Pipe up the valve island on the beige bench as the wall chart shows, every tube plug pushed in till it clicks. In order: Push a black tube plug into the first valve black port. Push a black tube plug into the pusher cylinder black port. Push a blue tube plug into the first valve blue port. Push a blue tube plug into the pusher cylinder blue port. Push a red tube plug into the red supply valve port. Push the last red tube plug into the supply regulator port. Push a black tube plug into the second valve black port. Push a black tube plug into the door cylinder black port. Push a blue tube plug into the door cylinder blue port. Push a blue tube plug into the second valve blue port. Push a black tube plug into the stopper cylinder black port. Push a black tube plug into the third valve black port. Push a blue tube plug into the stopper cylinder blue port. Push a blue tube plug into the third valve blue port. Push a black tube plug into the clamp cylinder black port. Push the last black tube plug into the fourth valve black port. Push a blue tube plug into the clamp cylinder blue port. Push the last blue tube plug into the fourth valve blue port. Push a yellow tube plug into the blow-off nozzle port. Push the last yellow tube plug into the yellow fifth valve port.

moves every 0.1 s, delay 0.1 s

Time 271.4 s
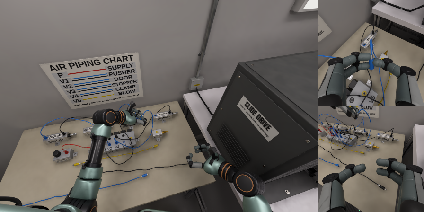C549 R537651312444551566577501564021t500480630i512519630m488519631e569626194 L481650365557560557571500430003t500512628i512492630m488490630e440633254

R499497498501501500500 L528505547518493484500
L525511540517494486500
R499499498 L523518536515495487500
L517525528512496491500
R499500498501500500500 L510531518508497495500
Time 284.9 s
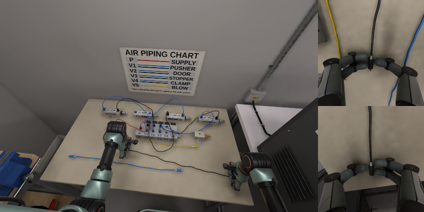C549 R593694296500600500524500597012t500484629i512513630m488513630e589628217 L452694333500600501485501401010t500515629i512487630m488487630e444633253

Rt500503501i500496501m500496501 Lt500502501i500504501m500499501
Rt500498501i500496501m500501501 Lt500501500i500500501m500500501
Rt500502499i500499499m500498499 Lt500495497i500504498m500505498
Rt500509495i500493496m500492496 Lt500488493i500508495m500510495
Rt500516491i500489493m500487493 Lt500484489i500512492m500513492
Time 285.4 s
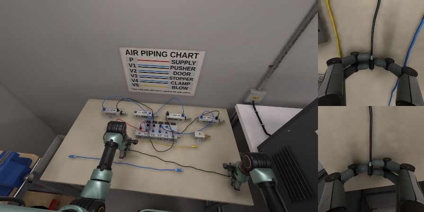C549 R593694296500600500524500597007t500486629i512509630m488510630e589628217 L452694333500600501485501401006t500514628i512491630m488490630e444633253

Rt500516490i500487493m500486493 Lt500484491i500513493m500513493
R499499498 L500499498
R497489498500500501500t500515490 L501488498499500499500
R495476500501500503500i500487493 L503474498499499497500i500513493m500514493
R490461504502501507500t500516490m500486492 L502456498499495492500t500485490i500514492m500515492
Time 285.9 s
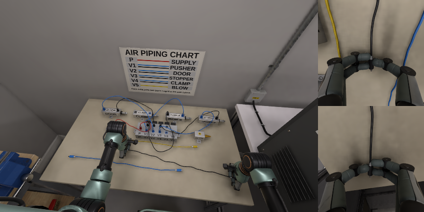C549 R592691295499600500524500597004t500488628i512508630m488509630e591627215 L452691332501600500485500401003t500511628i512491630m488490630e444633252

R484452507503501512500 L499443497499489487500
R479450513503502513500 L490439497500482487500
R476452519503503513500 L481440497500476488500
R473455523504503513500 L477442501501472488500
R470459525504504513500 L476443507502471488500
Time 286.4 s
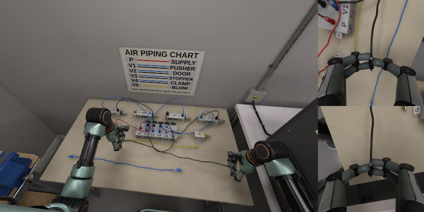C549 R581666303478597507527499596003t500488628i512508630m488509630e602622222 L448660331521598505516501401003t500511628i512492630m488490630e419630255

R467467528504504515500 L479448519504473487500
R464473531505505516500 L483453532506475485500
R463481533506506517500 L488462543507478485500
R462487534507506517500 L492469550508481486500
R460492536508506518500 L496474556510484487500
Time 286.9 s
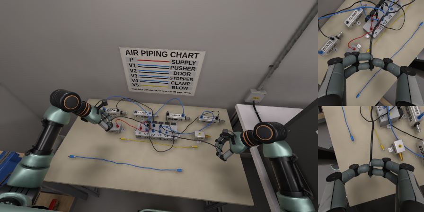C549 R562651320453586519536500593003t500488628i512508630m488509630e591627235 L440636348537589528560500420003t500511628i512492630m488490630e397616264

R459496536508505518500 L498480557511487489500
R459499535508506517500 L500487557513487489500
R460501534509506516500 L504493557515487488500
R459503535510506517500 L511504556518485487500
R459504535510506517500 L518517550520484486500
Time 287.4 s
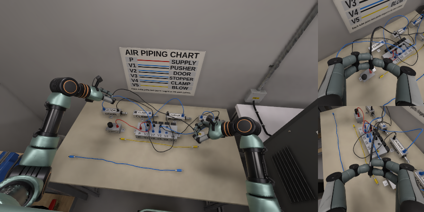C549 R538649340431563536546500589003t500488628i512508630m488509630e571632243 L440627381545569557578500438003t500511628i512492630m488490630e407617274

R460506535510506516500 L526534536521485487500
R462509533510506515500 L530545520521487490500
R464514530509506514500 L530549509518489492500
R468517527508506512500 L526548503515492493500
R476519521507504509500 L521543501512494495500
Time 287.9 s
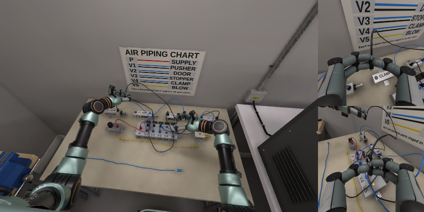C549 R516654359421533552555500584003t500488628i512508630m488509630e555630251 L454647397540534585591499458003t500511628i512492630m488490630e428628267

R485520513505503506500 L513534500508495498500
R492520507503502503500 L508525500505497499500
R494520504502501502500 L508523499504498499500
R495519504502501502500 L507523499503498499500
R497520502 L504523499
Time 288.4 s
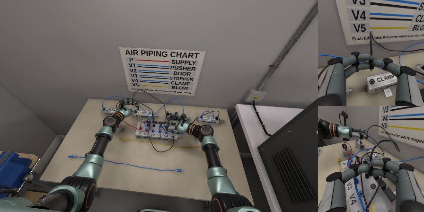C549 R509665366421522557558500581003t500488628i512508630m488509630e553628257 L459664397535522591593500464003t500512628i512492630m488490630e436628268

R499517500 L502519499501499500500
R500509499 L501509499
hold
hold
hold
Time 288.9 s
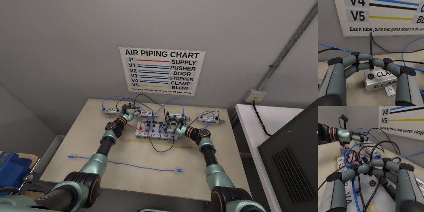C549 R509671367421521557558500581003t500488628i512508630m488509630e554627260 L460671397534521592594500465003t500512628i512492630m488490630e437627270

hold
hold
L500498499
hold
hold
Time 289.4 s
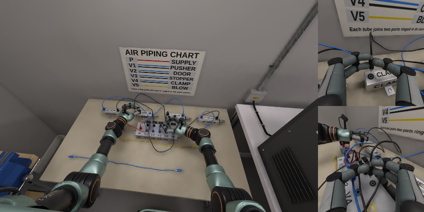C549 R509671367421521557558500581003t500488628i512508630m488509630e554627260 L460671397534521592594500465003t500512628i512492630m488490630e437627270

hold
L501498499
R500500499 L501499499
R502505501 L501506500
R504511502 L501513500
R504511501 L500512500
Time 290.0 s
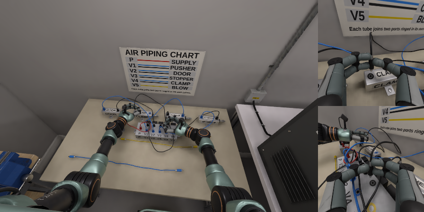C549 R509673367421521557558500581003t500488628i512508630m488509630e555626262 L460673398534521592594500465003t500512628i512492630m488490630e438626273

R502508500 L500508500
R500505499 L500505499
R500504498 L500504498
R502503496 L500502495
R504503494 L499503492
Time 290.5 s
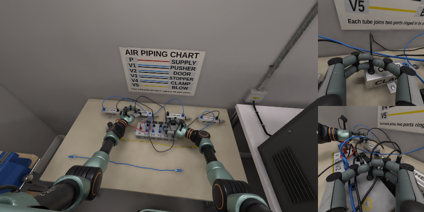C549 R510677367421521557559500581003t500488629i512508630m488509630e556625265 L460677398534521592594500465003t500512628i512492630m488490630e439625275

R505504493 L499504490
R506505492500500500500t500517489i500486492m500485491 L498505489
L499505491t500483488i500514492m500516490
hold
Rt500517488m500483490
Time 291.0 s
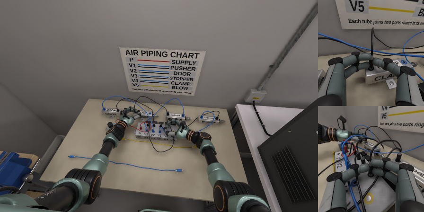C549 R511677366421520557559499581003t500489630i512508630m488510632e556625264 L460678396534520592594500465003t500512629i512492630m488490632e438626272

hold
R503504495
R503506494 L499506495
R503507494 L499507495
R503509494 L499508494
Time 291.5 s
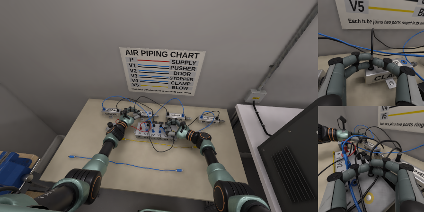C549 R511678366421520557559499581003t500489630i512508630m488510633e556625264 L460678396534520592594500465003t500512630i512492630m488490632e438626273

R503511495 L499510494
R502511495 L500510496
R501511496 L500511497
hold
hold
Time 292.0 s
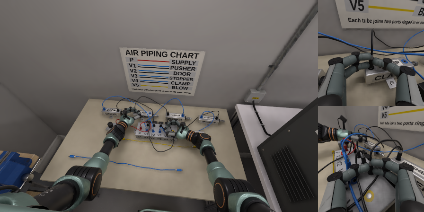C549 R511679367421520558559499581003t500489630i512508630m488510632e557624267 L460679397534519592594500465003t500512630i512492630m488490632e438625276

hold
L500506496499500500500
hold
hold
Rt500518487i500485491m500483489
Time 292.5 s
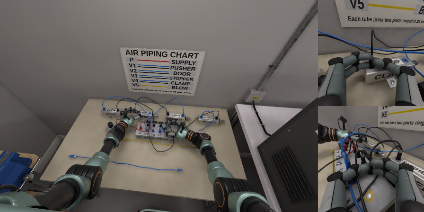C549 R511679367421520558559499581003t500489630i512508630m488510632e557624267 L460679397534519592594500465003t500512630i512492630m488490632e439625276

Rt500513490i500489494m500487491
Rt500504496i500499498m500497496
Rt500496500i500507500m500505498
Rt500494500i500508500m500506498
Rt500494500i500509501m500507499
Rt500495500i500505501m500506500
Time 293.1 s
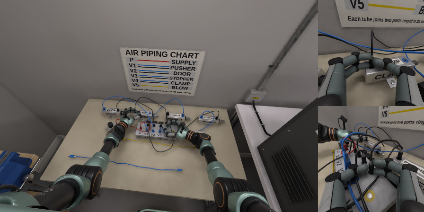C549 R511680366421520557558499581013t500484630i512515630m488513629e557624266 L460679397535519592594500465003t500512630i512492630m488490632e439625276

Ri500501500m500506501
Rt500498500 L500506496
Rm500506502
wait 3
R503503497m500506503
R503501497t500500501
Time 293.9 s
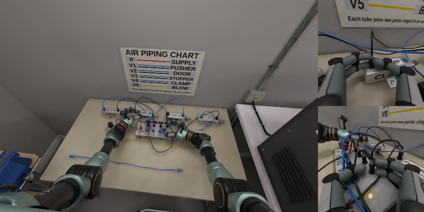C549 R511680366421521557558499581017t500481629i512516631m488515629e556625266 L460679397535519592594500465003t500512630i512492630m488490632e439625276

R503501498t500501500
R502501499t500501500
Rt500501500
Rm500502501
Rt500503500i500497500m500498501
Rt500505500i500495500m500495500
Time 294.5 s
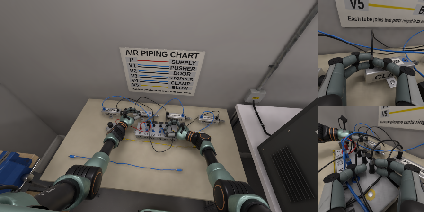C549 R511679366421521557559499581017t500483630i512516630m488518631e556625265 L460679397535519592594500465003t500512630i512492630m488490632e439625276

Rm500494499
Rt500503500i500495500m500494499
Rt500503500i500495500m500494499
Rt500503500i500495500m500494499
Rt500503500i500501500m500494499
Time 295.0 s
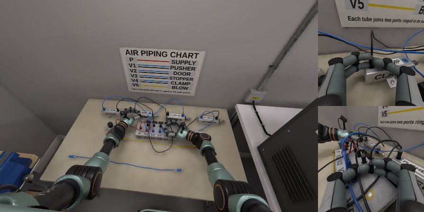C549 R511679366421521557559499581006t500488630i512510631m488512631e556625265 L460679396534519592594500465003t500512630i512492630m488490632e438625276

Rt500498499m500494499
Rt500502498i500497498m500497498
Rt500509494i500491496m500492495
Rt500515491i500486493m500488492
Rt500517488i500485491m500485490
hold
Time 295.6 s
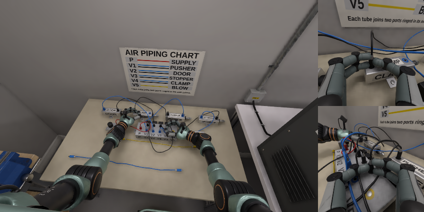C549 R511679366421521557559499581005t500489630i512510631m488511631e556625265 L460679396534519592594501465003t500512630i512492630m488490632e438625276

Ri500484491
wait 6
R499503499
R499505499
R499507499
R499508499
R499510499
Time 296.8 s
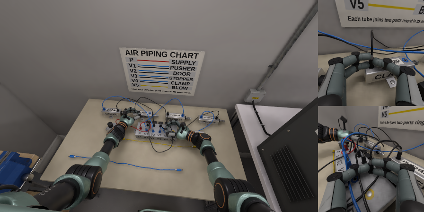C549 R511679367421520557558499581005t500488630i512510631m488511631e557624267 L460680397534519592594501465003t500512630i512492630m488490632e438625277

R499511499
hold
R499511498
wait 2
R500505499t500516489i500486492m500487493
R500500499t500508494i500494495m500494496
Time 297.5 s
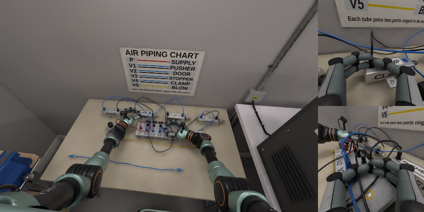C549 R511679367421520557558499581005t500488630i512509631m488511631e557624267 L460680397534519592594501465003t500512630i512492630m488490632e438625277

R500499500t500498499i500503499m500502499
R499499500500500501500t500495500i500507499m500505500
Rt500494500i500508500m500506500
Rt500494501i500505501m500506501
R499498499499500500500m500505501
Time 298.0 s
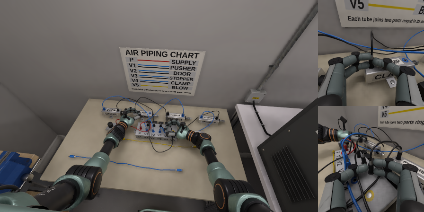C549 R511679366421520557558500581014t500484629i512515630m488514630e556625265 L460679396535519592594500465003t500512630i512492630m488490632e438625276

R497496500m500504501
R497496500499501500500
Rm500501500
R500499500500500500500m500499500
R500499500t500501500m500498500
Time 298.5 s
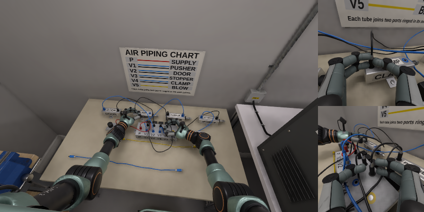C549 R510678366421522558559501581019t500481630i512516631m488518631e556625264 L460679396535519592594500465003t500512630i512492630m488490632e438625276

Rt500505500i500496500m500496500
Rt500505500i500495500m500495500
Rt500505500i500495500m500495500
Rt500504500i500495500m500495500
Rt500503500i500495500m500495500
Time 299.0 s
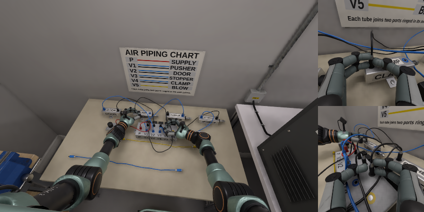C549 R510678366421521557559501581009t500486630i512512631m488513631e556625264 L460679396535519592594500465003t500512630i512492630m488490632e438625276

Rt500503500i500495500m500500499
Rt500499499i500494499m500501499
Rt500503498i500497498m500496498
Rt500504497i500497497m500495498
Ri500497497m500495498
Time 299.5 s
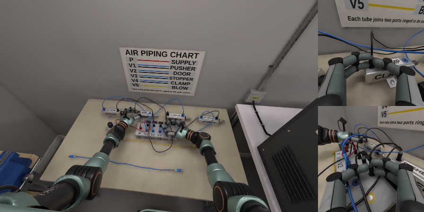C549 R510678366421521557559501581005t500487630i512508631m488512630e556625264 L460679396535519592594500465003t500512630i512492630m488490632e438625276

Rm500495498
Rt500505497i500496498m500494498
hold
Rt500506497
Ri500495497m500493497
